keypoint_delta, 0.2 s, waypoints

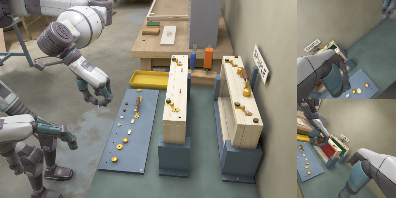R -281 436 360, 27 96 11, 90 -29 33, 119, tips 21 -14 152, 30 130 154, 6 130 155. L -205 504 628, 0 100 0, -95 0 30, 0, tips 24 -46 133, 28 -69 136, 9 -54 84. Base. Camera 783, -4 62 79, 100 6 0

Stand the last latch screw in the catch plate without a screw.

R500501500t500500500 L539469503494500504503501500t501497499i500503499m500500501 B500500500
